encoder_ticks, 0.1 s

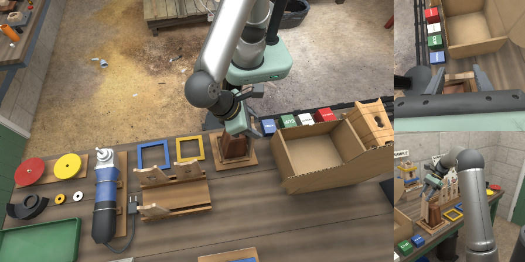R joints 28 27 -5 86 37 89 55, 528 -143 203, 7 64 -76, 99 -10 0, 51. Torso joints 505. Base. Camera 796 -323 712, -48 3 -87, 15 99 -5
2365,2355,1995,3024,2474,3057,2677,51,505,0,0,2048

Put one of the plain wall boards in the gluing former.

2375,2355,1999,3039,2448,3076,2621,38,505,0,0,2048
